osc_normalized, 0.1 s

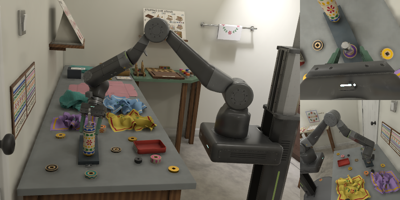R 687 -35 57, 11 53 -84, 98 -21 0, 62. Base. Camera 530 1231 592, -8 -96 -28, -100 6 8

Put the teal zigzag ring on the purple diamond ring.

[-0.004, -0.006, 0.089, 0.000, 0.000, 0.000, -0.12, 0.000, 0.000, 0.000]
